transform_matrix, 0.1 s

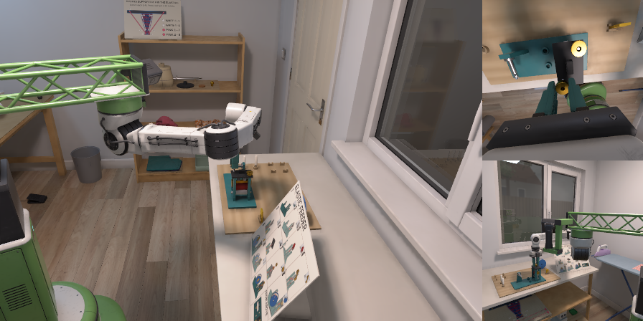R 746 -40 980, 0 0 -100, -35 -94 0, 25. Base. Camera 109 -1098 1659, 47 74 -47, 85 -52 3
matrix: 0.938 -0.346 0.000 0.746 -0.346 -0.938 -0.002 -0.040 0.000 0.002 -1.000 0.980; gripper: 0.025
base: 0.000 0.000 0.000

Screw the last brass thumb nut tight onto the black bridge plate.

matrix: 0.938 -0.346 0.000 0.746 -0.346 -0.938 -0.002 -0.040 0.000 0.002 -1.000 0.974; gripper: 0.015
